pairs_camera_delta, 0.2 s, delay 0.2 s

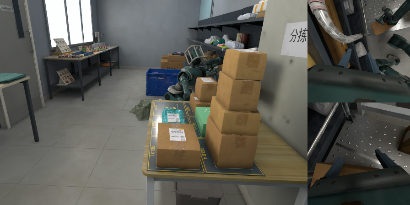R 576 337 2243, 31 93 -20, -84 17 -52, 96. L 671 -244 2239, 31 94 15, -80 17 57, 44. Base. Camera 1307, 3 -94 -34

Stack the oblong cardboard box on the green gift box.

R: position x=+9 y=+4 z=-4 rotation rx=-0.1 ry=-3.0 rz=-0.7 grip=+1 | L: position x=+0 y=+0 z=+0 | base forward=+0 left=+0 turn_left=+0.0
